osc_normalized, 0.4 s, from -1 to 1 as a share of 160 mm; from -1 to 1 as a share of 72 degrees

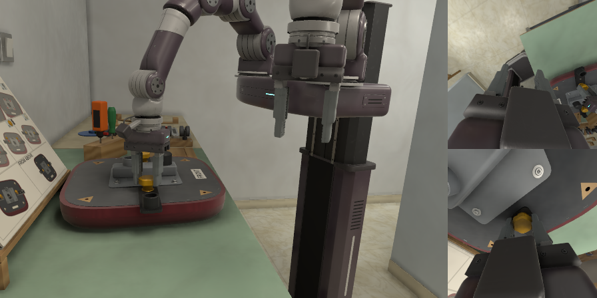R 458 39 893, 0 0 -100, -83 55 0, 39. L 298 405 1073, 0 0 -100, 70 -71 0, 58. Base. Camera 606 806 1156, -40 -89 -23, -92 40 4

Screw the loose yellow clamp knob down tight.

[0.002, 0.008, -0.001, 0.000, 0.000, 0.003, -0.15, 0.000, 0.000, 0.000, 0.000, 0.000, 0.000, -0.23, 0.000, 0.000, 0.000]
